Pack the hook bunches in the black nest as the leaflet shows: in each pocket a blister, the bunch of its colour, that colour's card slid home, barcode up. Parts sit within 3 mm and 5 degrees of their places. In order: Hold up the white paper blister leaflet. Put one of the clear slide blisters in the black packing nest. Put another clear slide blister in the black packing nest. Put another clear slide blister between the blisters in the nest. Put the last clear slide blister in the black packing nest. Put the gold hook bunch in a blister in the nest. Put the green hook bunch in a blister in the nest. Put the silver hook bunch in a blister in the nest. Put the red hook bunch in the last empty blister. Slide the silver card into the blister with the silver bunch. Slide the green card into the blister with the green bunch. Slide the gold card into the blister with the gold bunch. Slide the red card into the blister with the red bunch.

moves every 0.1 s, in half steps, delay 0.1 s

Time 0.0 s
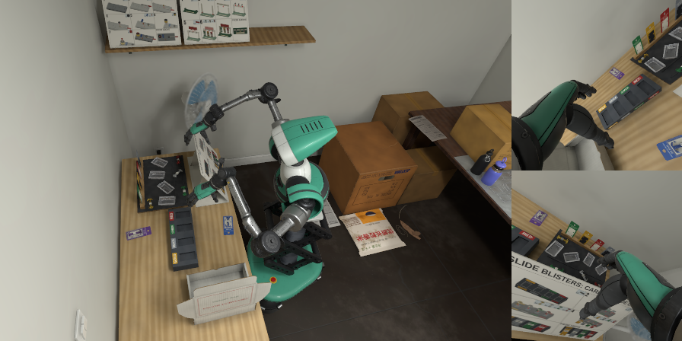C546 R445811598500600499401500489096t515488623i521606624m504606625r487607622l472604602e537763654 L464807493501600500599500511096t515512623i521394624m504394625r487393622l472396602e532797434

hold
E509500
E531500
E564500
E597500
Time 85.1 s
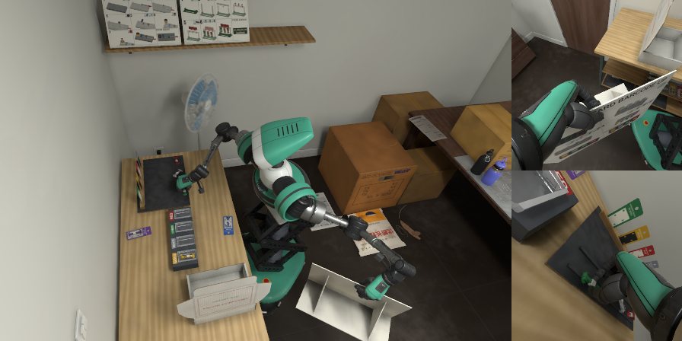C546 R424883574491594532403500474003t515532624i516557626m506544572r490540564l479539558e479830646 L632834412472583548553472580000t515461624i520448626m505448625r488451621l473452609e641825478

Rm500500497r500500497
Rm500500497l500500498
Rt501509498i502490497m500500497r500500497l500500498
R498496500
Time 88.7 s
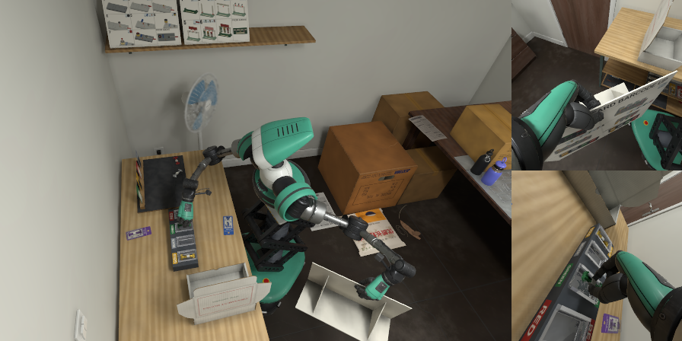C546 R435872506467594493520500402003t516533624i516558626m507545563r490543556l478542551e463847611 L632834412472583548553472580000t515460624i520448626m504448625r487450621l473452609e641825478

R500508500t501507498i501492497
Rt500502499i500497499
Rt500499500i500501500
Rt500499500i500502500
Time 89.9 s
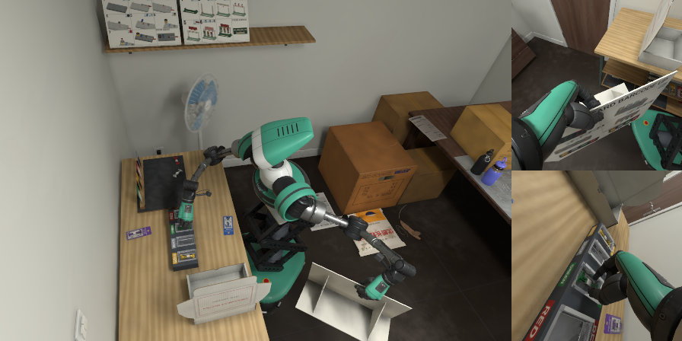C546 R435874506467594493520500402007t515531624i515562626m507543566r490541559l478540554e464847612 L632834412472583548553472580000t515460624i520448626m504448625r487450621l473452609e641825478

Ri499504500
Rm500500501 Lm500503499l502500500
Ri499504501
Rt500501500i500500501m499500507r500499506l500499505
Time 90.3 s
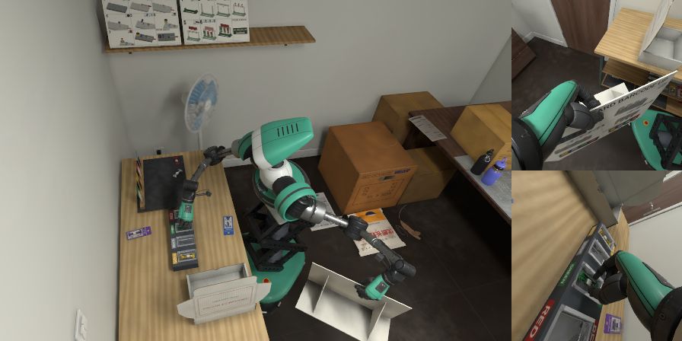C546 R435874506467594493520500402006t515531624i516562625m507543568r490541560l479540555e464847612 L632834412472583548553472580000t515460624i520448626m504448625r487450621l473452609e641825478

Rt500503499i500499500m499500506r500499505
Rt500508498i501494498m500500502r500500502l500500502 Ll499500500
Rt500509498i501492498m500500497r500500497l501500497
R498496502l501501497
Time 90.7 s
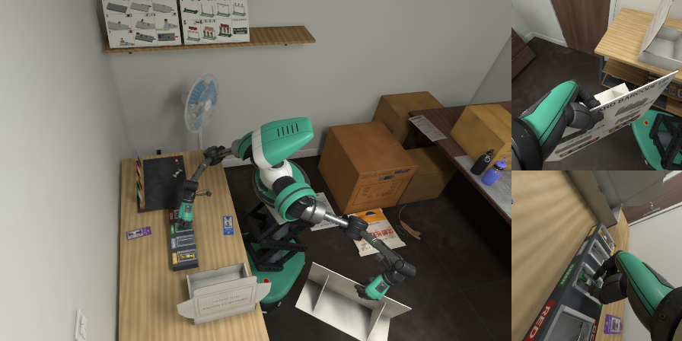C546 R435874506467594493520500402002t515535623i516561625m506543573r490540565l478539559e464847612 L632834412472583548553472580000t515461624i520448626m504448625r487450622l474451609e641825478

R496476504498504500500m500500497r500500497l501501498e492488506
R492454510496510498500t499492502i499506502m500500502r500500502l500499502
R473446533492524494500i499506502r500500502
R452446556486538491500l500499503
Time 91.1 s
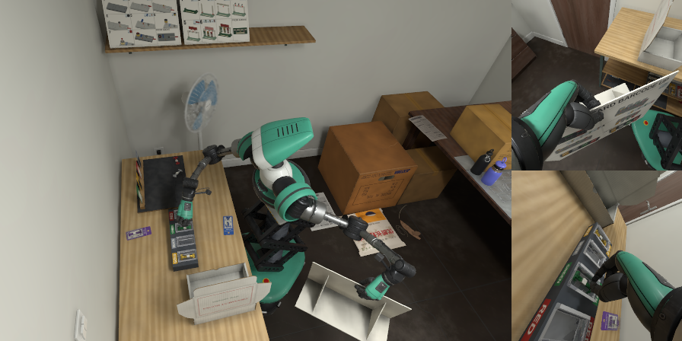C546 R434869507467594493516498401000t515539623i516556624m506543570r490540562l479540556e462845612 L632834412472583548553472580000t515461624i520448626m504448625r487450622l473451609e641825478

R435454573484550489500m500500502r500500502
R429460581483556487500t501497500i500503500m500500502
R431464583481558487500t500493500i499508500
R434468583481560487500t500493500
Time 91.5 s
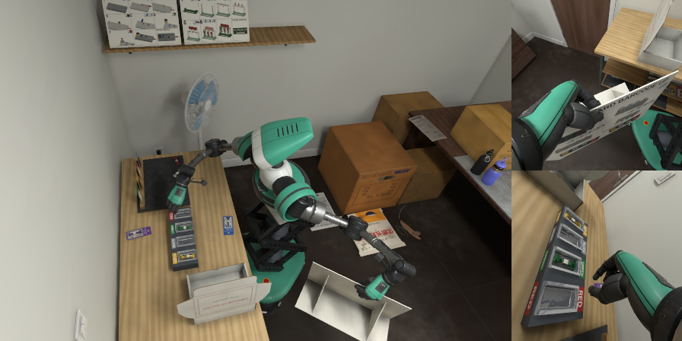C546 R421858522473596493481487403005t515532624i516561626m506543573r490540565l479539559e465841624 L632833412472583548553472580000t515461624i520448626m504448625r487450622l473451609e641825478

R442474588483560487500
R450482590483558487500
R460490594483558487500 Lt504473488i499519491r501504498
R468498597483560487500
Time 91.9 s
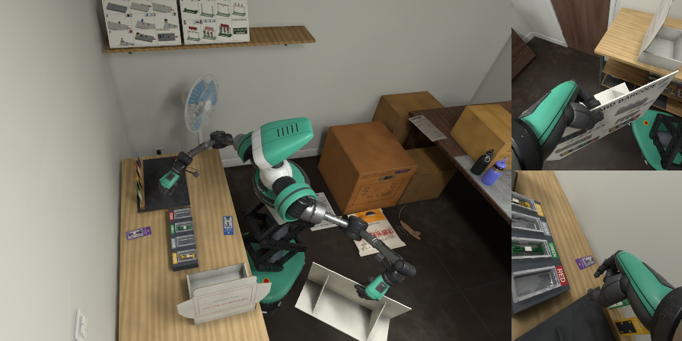C546 R410853538478597490444479420015t515526624i515568626m506543574r490540565l479539559e471835637 L632834412472583548553472580000t515461624i520448626m504448625r487450622l473451609e641825478

R480504591483556487500
R488510586484550489500
R497512578486546489500e540468538
R501514570488542490500e543528518
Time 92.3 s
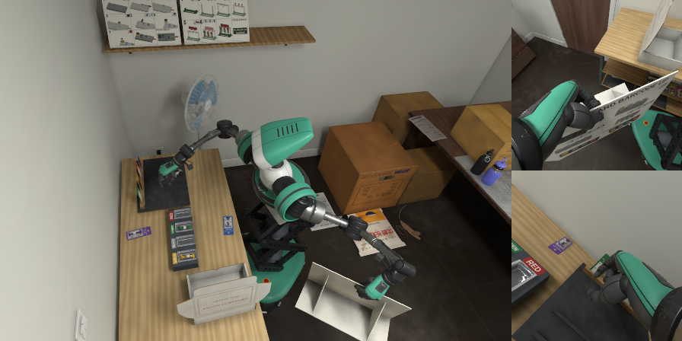C546 R403853560483597484412477458015t515525624i515568626m506543574r490540565l479539559e480824649 L632833412472583548553472580000t515461624i521448626m504448625r488450621l473451609e641825478

R503518572488542490500
R506524584486548489500
R514530599485556487500
R517536609483560485500
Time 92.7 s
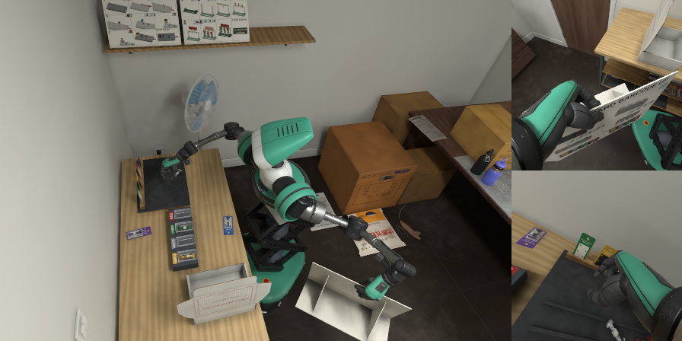C546 R404857576484596479402482491015t515525624i515568626m506543574r490540565l479539559e491834652 L632834412472583548553472580000t515461624i521448626m504448625r488450621l473451609e641825478

R519540611483558485500
R518544603485552487500
R514544589487546487500e550532490
R511542565490532490500
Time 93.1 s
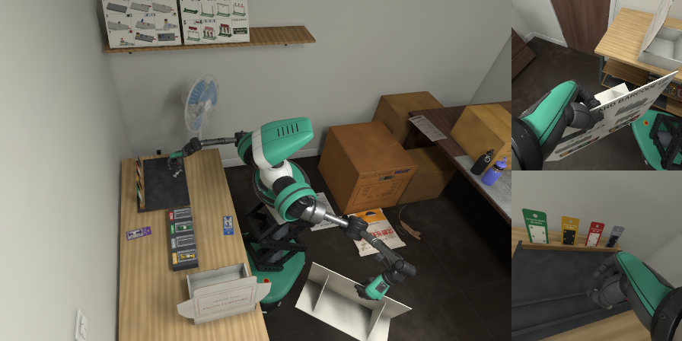C546 R407865599483595472406493534015t515525624i515568626m506543574r490540565l479539559e507847650 L632834412472583548553472580000t515461624i521448626m504448625r488450621l473451609e641825478

R508540540496518494500
R505528520498508498500
R502514508
hold
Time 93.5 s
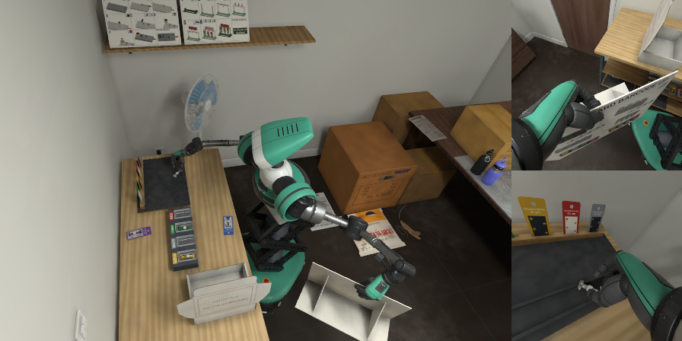C546 R409872609483594470413499549015t515525624i515568626m506543574r490540565l479539559e513851649 L632834412472583548553472580000t515461624i521448626m504448625r488450621l473451609e641825478

hold
hold
R498508500504500498500
R496518500506500496500
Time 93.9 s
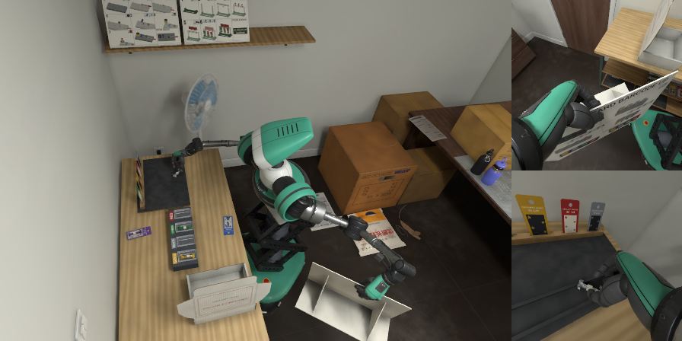C546 R409873609483594470413500550015t515525624i515568626m506543574r490540565l479539559e513851648 L632834412472583548553472580000t515461624i521448626m504448625r488450621l473451609e641825478

R496528502
R500534500
R502532500 Lt504473487m500503498r500503499
R500524500
